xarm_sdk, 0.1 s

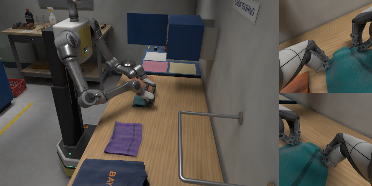R 618 -104 825, -2 28 -96, 99 11 1, 1, tips 16 34 134, 25 51 135, 6 51 135, -11 51 131. L 611 29 820, 2 -27 -96, -100 0 -2, 0, tips 17 -39 134, 25 -51 135, 2 -51 135, -12 -50 131. Base. Camera 752 -1504 1749, -13 85 -51, 99 15 1
right.set_servo_cartesian([617.9, -103.5, 825.4, 179.3, -16.2, 96.4])
right.set_gripper_position(10)
right.move_thumb(15.8, 33.6, 134.0)
right.move_index(24.6, 50.7, 134.5)
right.move_middle(6.4, 51.3, 135.1)
right.move_ring(-11.5, 51.2, 131.1)
left.set_servo_cartesian([611.4, 28.5, 820.1, -179.0, -15.9, -90.3])
left.set_gripper_position(0)
left.move_thumb(16.6, -38.8, 133.9)
left.move_index(24.7, -51.4, 134.8)
left.move_middle(2.4, -51.5, 135.3)
left.move_ring(-11.6, -50.5, 130.7)
base.move(0.0, 0.0, 0.0)

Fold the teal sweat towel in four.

right.set_servo_cartesian([618.8, -103.8, 818.4, 179.1, -16.0, 96.4])
right.set_gripper_position(0)
right.move_thumb(20.8, 70.6, 119.0)
right.move_index(19.3, 32.6, 125.8)
right.move_middle(5.6, 41.4, 129.8)
right.move_ring(-11.5, 51.3, 131.2)
left.set_servo_cartesian([613.2, 28.5, 817.3, -178.9, -15.8, -90.3])
left.move_thumb(20.5, -72.0, 118.9)
left.move_index(19.9, -34.5, 126.4)
left.move_middle(5.1, -41.1, 129.7)
left.move_ring(-11.5, -51.6, 131.1)
base.move(0.1, 0.0, 0.0)
